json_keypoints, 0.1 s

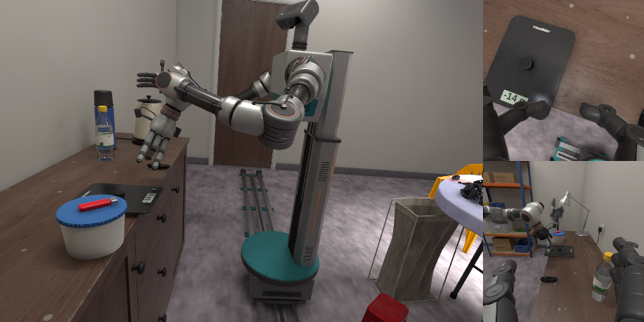R 669 2 309, 0 100 -7, 99 1 11, 126, tips 0 -75 145, 23 74 147, 0 74 147, -23 74 147. L 595 440 102, 42 18 -89, 25 -96 -8, 39, tips 0 29 129, 23 -100 131, 0 -27 131, -23 -98 134. Camera 361 1258 372, -8 -95 -30, -100 5 8
{"right": {"points": [669.3, -117.6, 317.0, 596.2, 1.3, 301.0, 741.5, 3.0, 316.4], "thumb": [0.0, -75.3, 145.1], "index": [23.0, 73.6, 146.7], "middle": [0.0, 73.6, 146.7], "ring": [-23.0, 73.6, 146.7]}, "left": {"points": [543.9, 418.1, 208.4, 602.2, 411.9, 99.6, 587.4, 468.4, 104.3], "thumb": [0.0, 29.1, 128.8], "index": [23.0, -100.3, 131.3], "middle": [0.0, -27.3, 130.6], "ring": [-23.0, -97.5, 133.6]}}

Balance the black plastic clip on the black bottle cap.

{"right": {"points": [669.3, -117.5, 317.1, 596.2, 1.4, 301.0, 741.5, 3.1, 316.5]}, "left": {"points": [537.1, 368.6, 194.5, 598.4, 359.1, 87.6, 587.9, 416.8, 92.7], "thumb": [0.0, 29.4, 128.8], "index": [23.0, -103.3, 128.3], "middle": [0.0, -27.4, 130.5], "ring": [-23.0, -101.5, 129.9]}}
